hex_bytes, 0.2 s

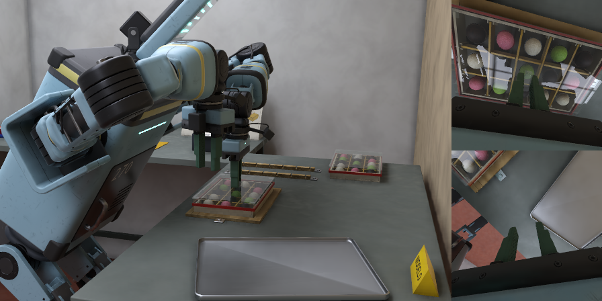R -36 286 1164, 0 100 0, 77 0 -64, 32. L 31 401 1425, 1 100 0, -28 0 -96, 11. Base. Camera 458, 0 22 98, 100 -1 0

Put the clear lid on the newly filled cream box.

800800800800800800B4D7F67FC854800800800ED9800800800
